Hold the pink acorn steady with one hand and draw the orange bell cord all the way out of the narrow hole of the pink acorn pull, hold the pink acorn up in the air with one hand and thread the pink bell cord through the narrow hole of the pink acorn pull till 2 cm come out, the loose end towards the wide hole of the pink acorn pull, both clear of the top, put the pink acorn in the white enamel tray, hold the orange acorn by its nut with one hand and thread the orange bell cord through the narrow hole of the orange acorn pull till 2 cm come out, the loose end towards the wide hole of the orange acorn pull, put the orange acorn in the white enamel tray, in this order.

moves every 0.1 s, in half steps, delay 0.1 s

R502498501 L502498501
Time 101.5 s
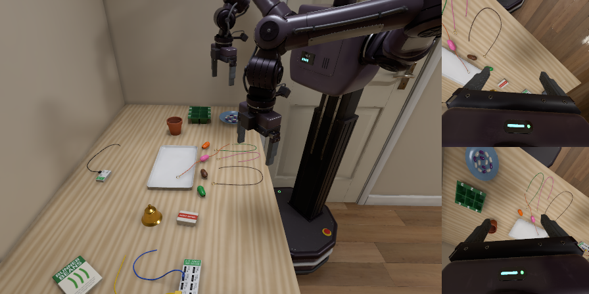C534 R506582487500600500554500416110e522489558 L527596385500600500554500416110e598505374

B503503499
B510511498
B519522495
R502500490 L502504490 B527531493
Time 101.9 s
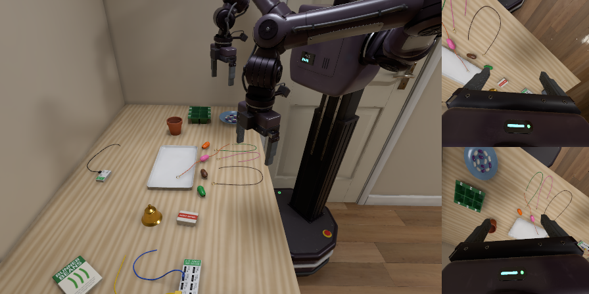C534 R505581485500600499554500416110e522489555 L526595383500600499554499416110e597505372

B534539491
B538543491
B540545490
B538543490
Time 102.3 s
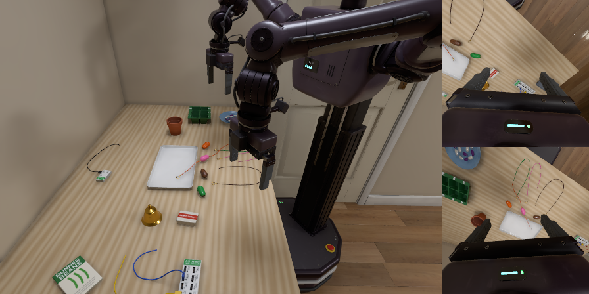C534 R501582463500600500552500414110e520489536 L519597360500600500552500414110e591506352

B534539491
B528532493
B521523494
B512513497
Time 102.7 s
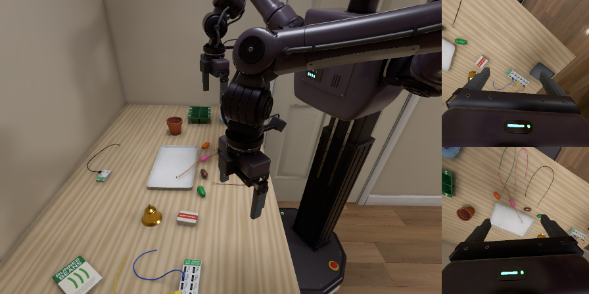C534 R498582445500600500549501413110e518489517 L513597342500600500549500413110e584505330

hold
hold
hold
hold
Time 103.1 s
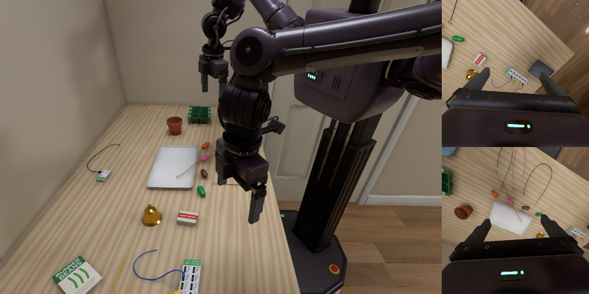C534 R497581444500600500549500413110e517489513 L512596341500600500549500413110e583505325

hold
hold
hold
hold
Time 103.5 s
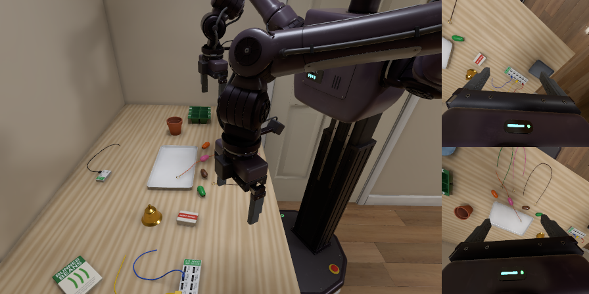C534 R497582443500600500549500413110e517489513 L512596340500600500549500413110e582506326

hold
hold
hold
hold
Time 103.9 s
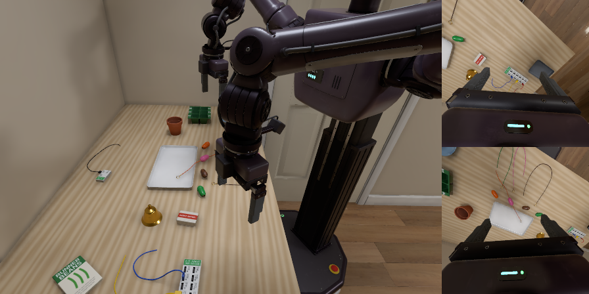C534 R497582443500600500549500413110e517489513 L512596340500600500549500413110e582505326

R502502501498496499500
R502504501496494498500
R501504503496492498500e500500500
R501506503495490496500
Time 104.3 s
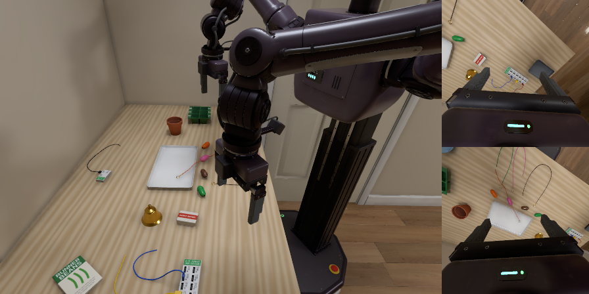C534 R497582443501600498552498415110e517490514 L512596340500600500549500413110e582505326

R502508501494486495500e503500504
R500510500491484496500e505500504
R499510502490482498500e505502509
R499512502488480497500e504506511
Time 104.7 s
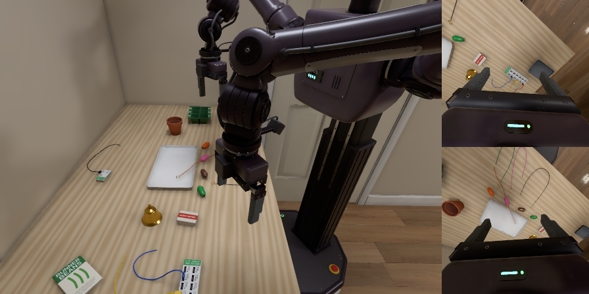C534 R496585443505600492562491422110e519490517 L512596340500600500549500413110e582505325

R499514502486478496500e503506512
R500514500485476495500e504508515
R500514500482474496500e504508515
R500514500478472499500e507512519
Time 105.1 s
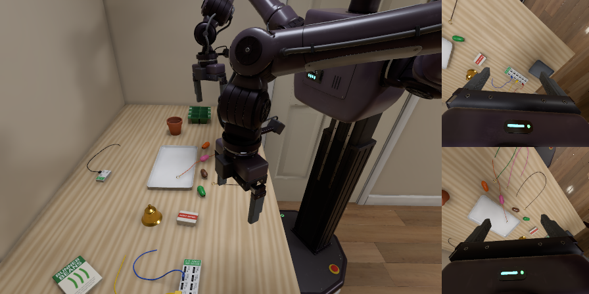C534 R496588444510598484573482434110e520492519 L512596340500600500549500413110e582505326

R501516498478470501500e507510519
R503516499475468502500e506514516
R502516496472466503500e506514520
R503514495469466505500e506516520
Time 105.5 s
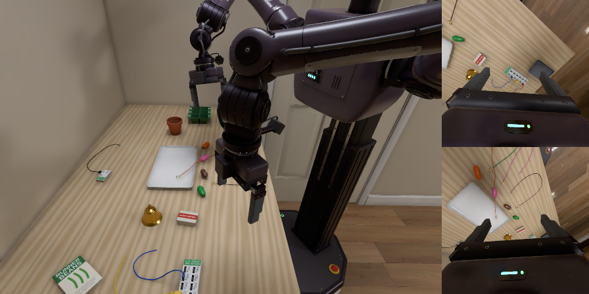C534 R495592443516594469586472458110e522494525 L512596340500600500549500413110e582506326

R503514495467466509500e507518523
R503514495465466513500e507522523
R503512493462466515500e507524523
R504510491460466519500e507526523
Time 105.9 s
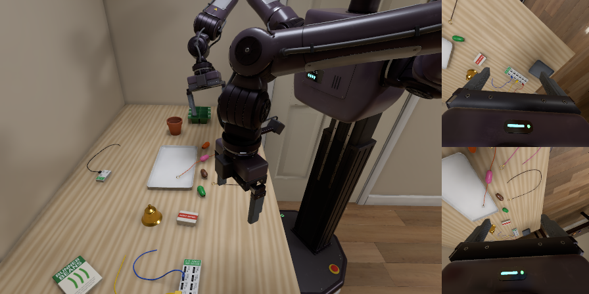C534 R495595442520585451595472490110e524499530 L512596340500600500549500413110e582506325

R507510490460466525500e507528523
R507508490458468529500e506532525
R508504488456470532500e506534525
R508504488454472536500
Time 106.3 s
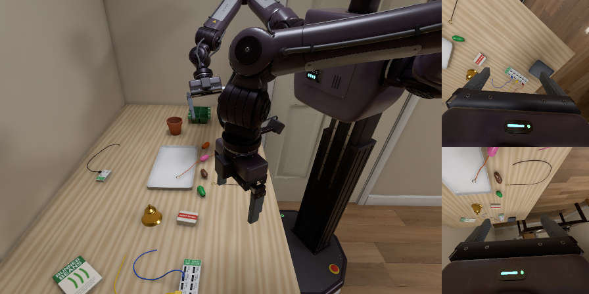C534 R496598439520570431598493520110e527504536 L512596340500600500549500413110e582505326

R510504489455474541500
R509500491455478545500e507542523
R509498491455482549500e507546523
R511498490458486553500e504546520
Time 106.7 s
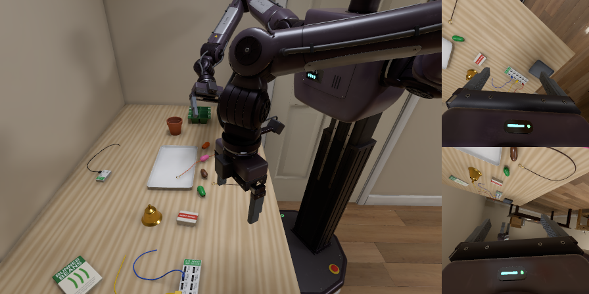C534 R497598437515549414588533534110e529512541 L512596340500600500549500413110e582505325

R512498493460490557500e505546518
R514496493461494559500e502548514
R515496496462498562500e498548510
R516494499466502564500e497546507
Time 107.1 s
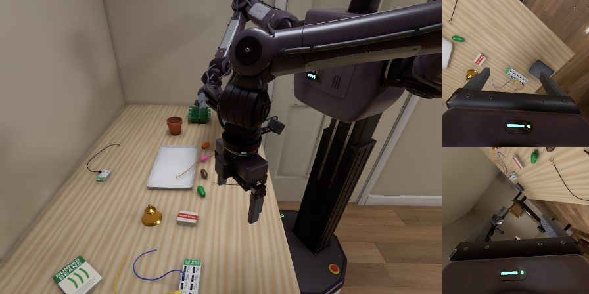C534 R500598436504522403557579520110e530523545 L512596340500600500549500413110e582505326

R518494500469506565500e502550510
R520494500473510567500e499548506
R522496504478514567500e493546501
R523498508482518567500e492542498
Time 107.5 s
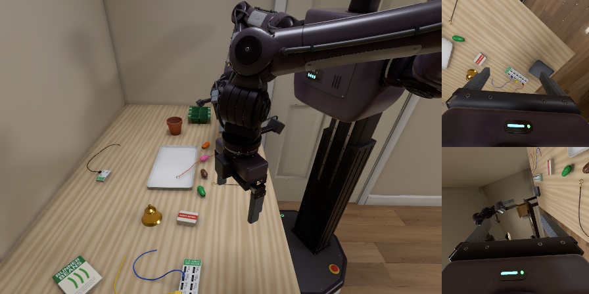C534 R503597436491501400512599500110e529532546 L512596340500600500549500413110e582506326

R518510500492516565500e489544495
R515532476501508554500
R522556433507488523500
R530562397511470496500e459576465
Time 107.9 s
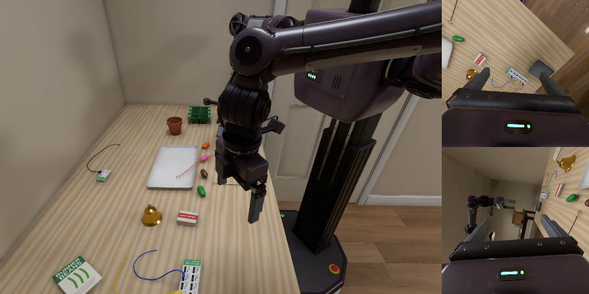C534 R507604430489495401476597498110e526544544 L512596340500600500549500413110e582506326

R541558384516462485500
R548552383522458486500
R554546395525460490500e446548435
R552540407529460496500e443534429
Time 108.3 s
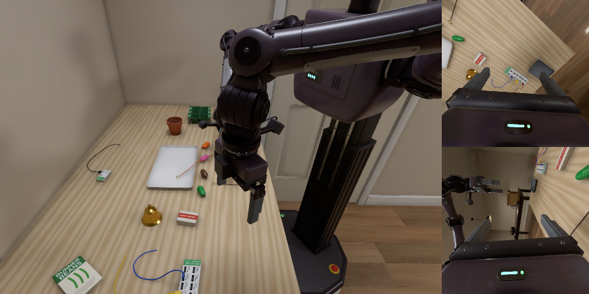C534 R516616405518508402485599505110e515558532 L512596340500600500549500413110e582505326

R551534420531460499500e443522423
R547532432533460504500
R541528444533462509500
R534524456533464513500
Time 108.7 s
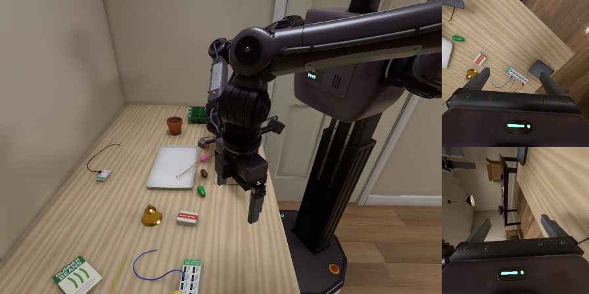C534 R526623390545530416478595522110e503562515 L512596340500600500549500413110e582505325

R524522467535466519500
R517518477536468521500
R509514486536472523500
R498510495535474525500
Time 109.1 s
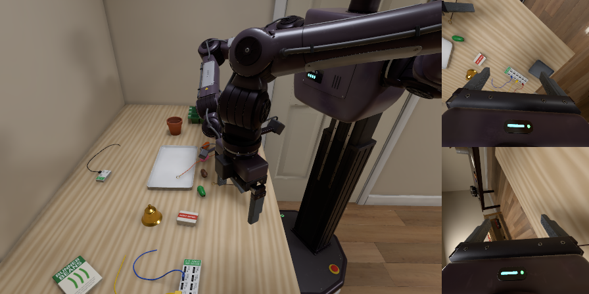C534 R530627384556554437460584536110e496559501 L512596340500600500549500413110e582505325

R488504501534478527500
R481500507533480529500e484456426
R476494509532482530500e490458427
R471488511530484530500e495456429
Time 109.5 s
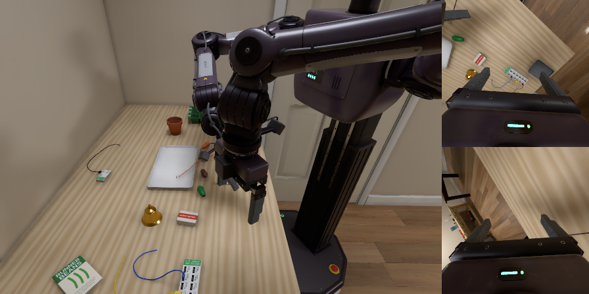C534 R525628385549580466436560548110e491547481 L512596340500600500549500413110e583505325

R467482513528486531500e499452436
R464480516526488530500e501456441
R461488513517482530500e504458449
R460500510508472530500e508456455
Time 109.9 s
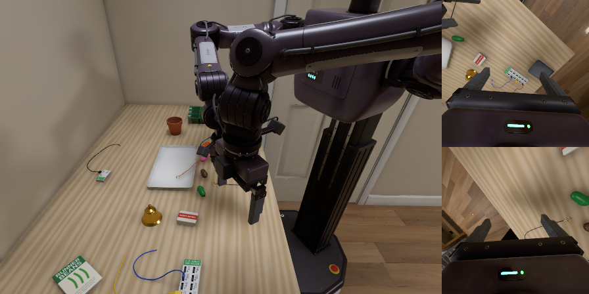C534 R518624387534593484421537549110e491540471 L512596340500600500549500413110e582505325

R456504508504468529500e511458457
R457502506505470527500e512460461
R459498507504474524500e511466468
R462496506503478521500e509472476
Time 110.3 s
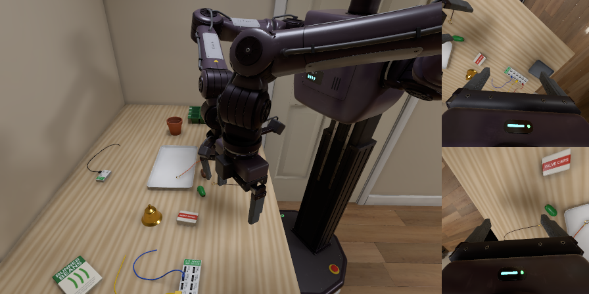C534 R508625389516599494406517531110e492530463 L512596340500600500549500413110e583506326

R464494505505480518500
R471496506504484515500
R475494506503488512500
R482496505502490510500
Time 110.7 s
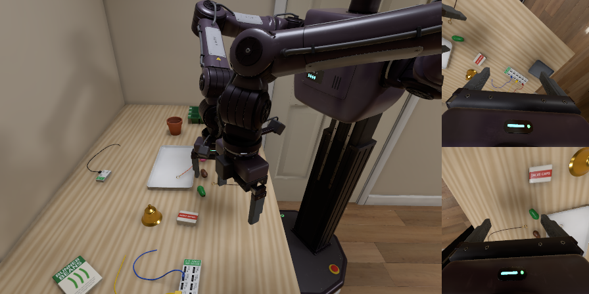C534 R501624390504600498402504518110e494525459 L512596340500600500549500413110e583505325

R489496504501494507500
R496496505
R499498502502500501500
hold
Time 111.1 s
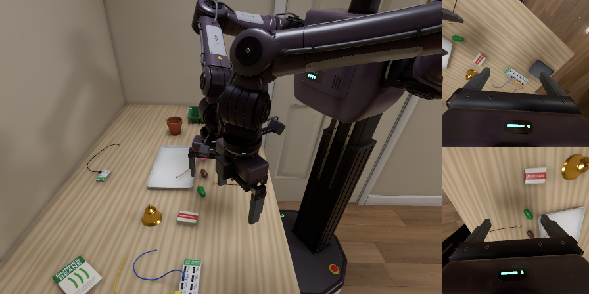C534 R498624390500600500401500514110e495523458 L512596340500600500549500413110e583505325

hold
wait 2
R503498504
R505498504
hold
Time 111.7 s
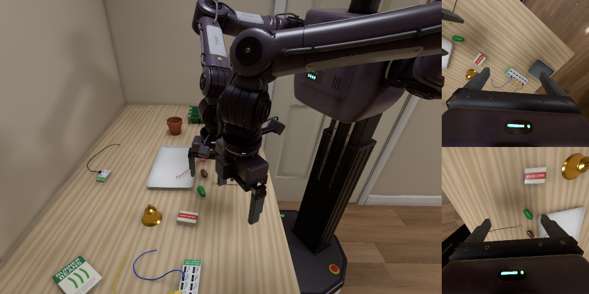C534 R499624390500600500401500514110e495523458 L512596340500600500549500413110e583505325

hold
R501498503
B500500495
B500500483
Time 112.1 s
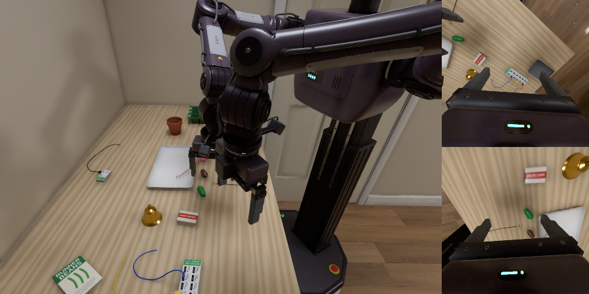C534 R499624390500600500401500514110e495523458 L512596340500600500549500413110e583505325

B500500468
B499500455
B499500445
B499500436
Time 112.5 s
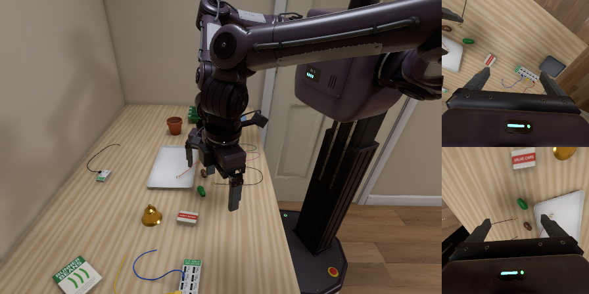C534 R494624402500600500403500525110e497523468 L502596351500600500539500408110e573505328

B499500431
B499500427
B500500427
B500501430
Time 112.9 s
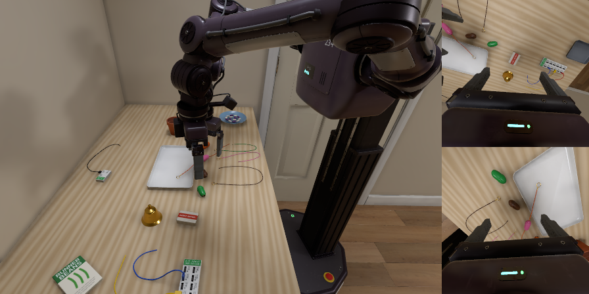C534 R489624428500600500411500545110e505523490 L486596376500600500519500402110e551505338

B499501436
B499500444
B499500455
B500500467
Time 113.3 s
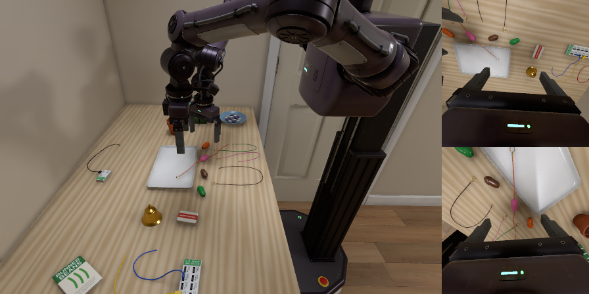C534 R490624452500600500421500562110e520523512 L476596402500600500499500400110e530505354

B500500481
hold
hold
hold
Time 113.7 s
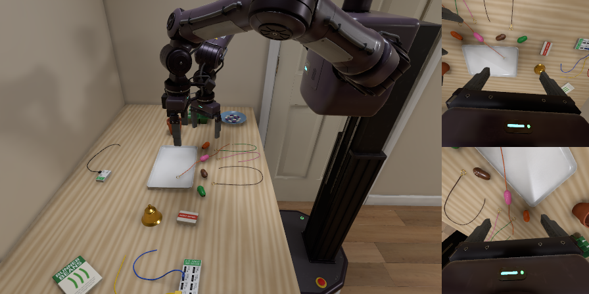C534 R490624456500600500424500564110e522523515 L474596406500600500495500400110e527505356

hold
hold
R503508499500500500460 L501506503502508501460
R502520492500500500460 L498516504504520500460
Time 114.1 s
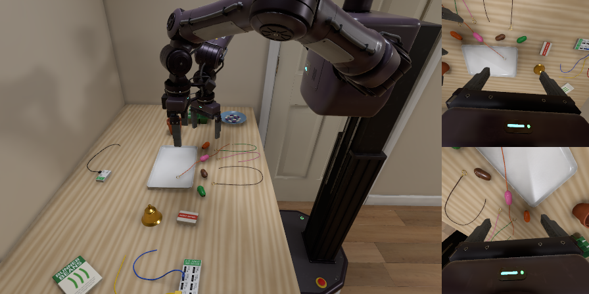C534 R490624456500600500424500564110e522523515 L474597406500600501493501400110e527506356

R501538483500500500460 L497534507508538497460
R502554477 L492548512512554497500
R502564477499500502460 L490560513517568501460
R502560477499500502460 L489566515521576503460
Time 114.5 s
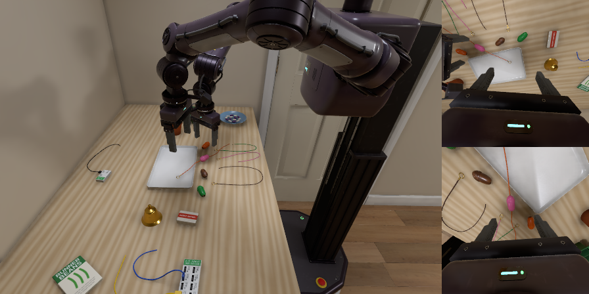C534 R490634452501600500423500564074e521528511 L473605408503600507462508408085e525509356

R503544484499500502469 L491568520522578506460e481552502
R502526490 L493568525523580508460e480558504
R504510497 L496564531524580511472e482552511
L498562537525578514500e482554514
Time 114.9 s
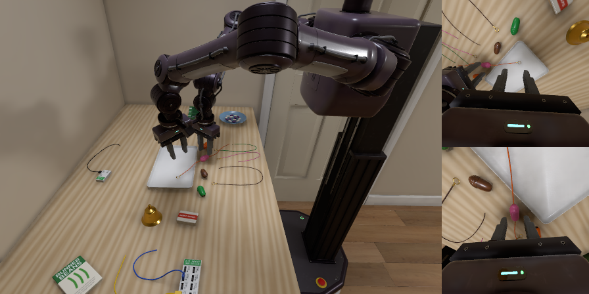C534 R490642448500600500424500564036e519535506 L470622413508597523413518454021e521521357

L501562540525576516500
L503560541525576518500e484552521
L502554538524568520500e485546522
L502546534522556519500e490540522
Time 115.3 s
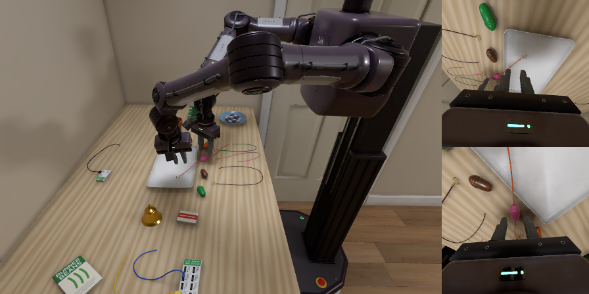C534 R490642448500600500424500564036e519535506 L470634421512593534401511505021e519530359

L502532523515540516500
L502518514509524509500
L501506507505512504500
R502498501
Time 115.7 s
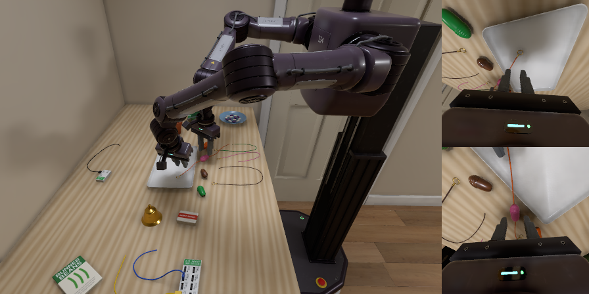C534 R490642448500600500424500564036e519535506 L470641425514591540405501532021e517535362

hold
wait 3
L504496500
L506496501
hold
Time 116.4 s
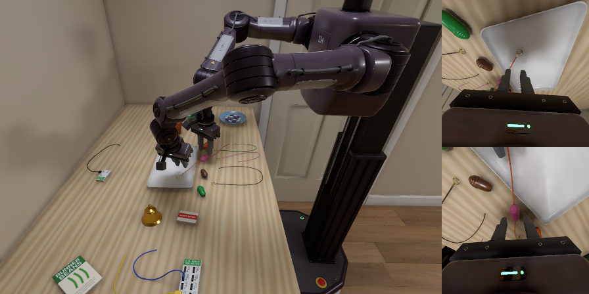C534 R490642448500600500424500564036e519535506 L470641426514591540405500532021e517535362

hold
hold
R502502501 L502502501
R502506501 L503506499500504500500
R502514501 L502514496500508500500e495520515
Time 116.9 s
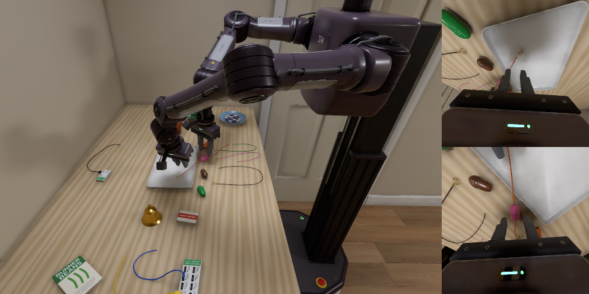C534 R490643448500600500424500564036e519535506 L470641426514591540405500532021e517535362

R504518502501498498500 L502520496500512500500e494524522
R504522502 L501524498500512500500e492524527
R502522501 L501524498499512502500e494524526
R503522504 L501522498499508502500
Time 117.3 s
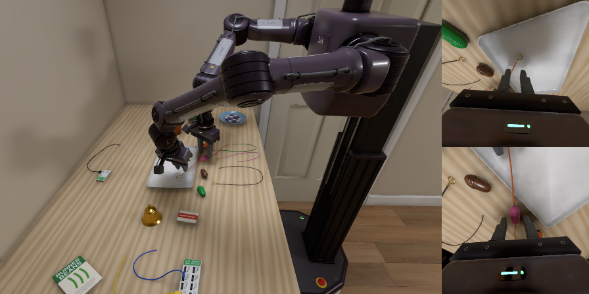C534 R490647448501600500423500564036e519538504 L470646425517591539409500540021e516540366

R501516503 L503520499500504500500
R502512501 L503512499
R503506499 L503506499e501518507
hold
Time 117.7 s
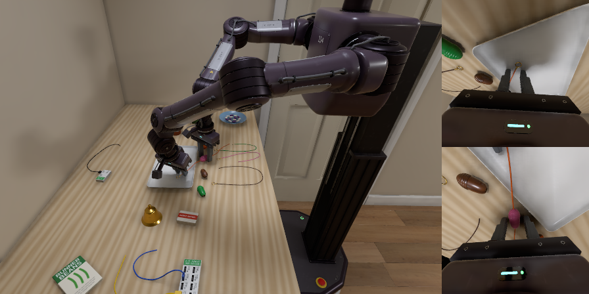C534 R490651448501600500423500564036e519540503 L470649424518591538410500543021e516542368

hold
hold
R501500503500500500464 L504504502500500500480
hold
hold
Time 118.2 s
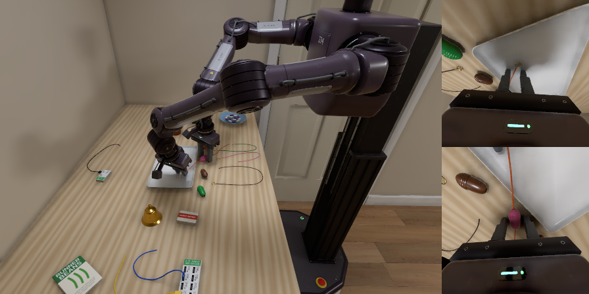C534 R490651448501600500423500564036e519540503 L470649424518590539410500543021e516543367

R502498501
hold
hold
L503504499
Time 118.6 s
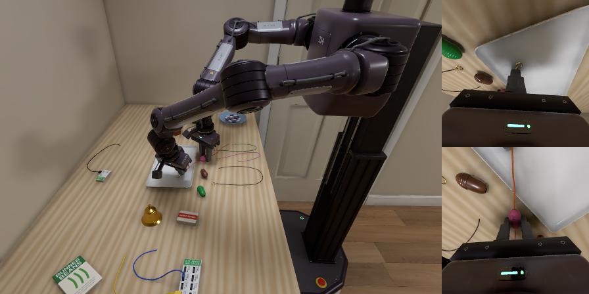C534 R490651448501600500423500564022e519540503 L470649424518590539410500543000e516543367

hold
hold
hold
L503498499
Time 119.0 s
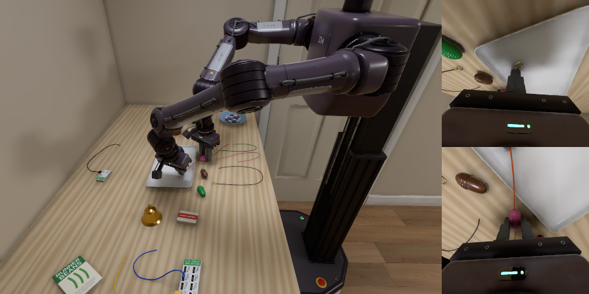C534 R490651448501600500423500564022e519540503 L470649424519590539410500543000e516544367

L503490499
L504476497499498502500
L503458495500496504500
L500444487502494505500
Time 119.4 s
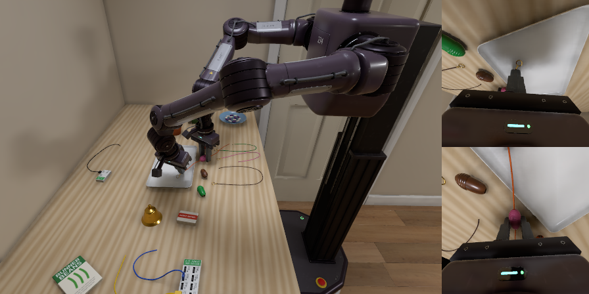C534 R490651448501600500423500564022e519540503 L470645424517591539409499542000e517540364

L499436479503492508500
L498432475505490509500
L497428472505490509500
L497426470505488509500
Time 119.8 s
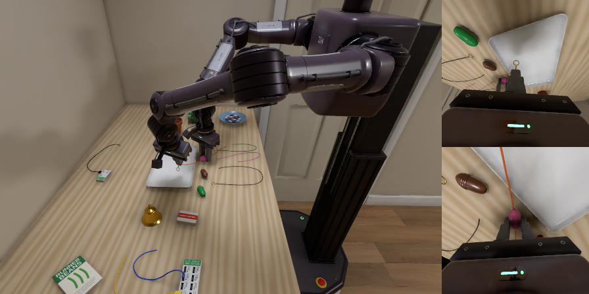C534 R490651448501600500423500564022e519540503 L469630418508590542407492535000e522532351

L497426470506488511500
L498426471506488511500e535468453
L497426472507488510500
L496426471507488510500
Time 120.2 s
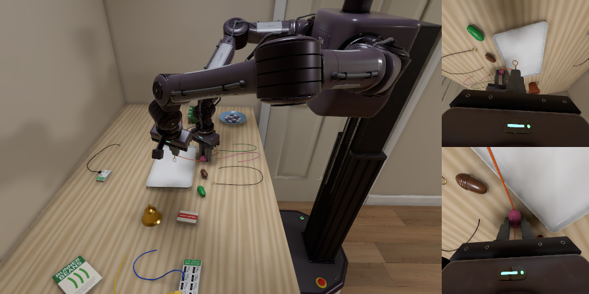C534 R490651448501600500423500564022e519541503 L467614411496588547405482526000e531526339

L496426471507488510500
L498428471507488510500
L498428471507490508500
L502430468507490508500
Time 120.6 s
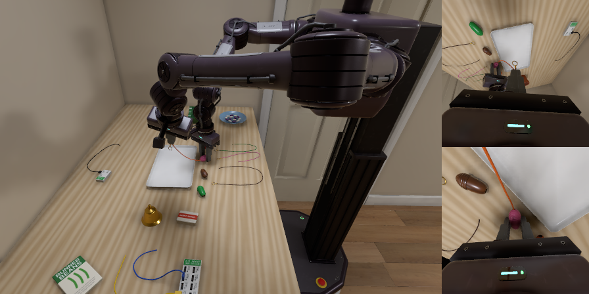C534 R490651448501600500423500564022e519541503 L466598404485585550405474516000e540523329

L504432467506488505500
L513438462506488501500e536488475
L519444458504488497500
L528454458503488493500
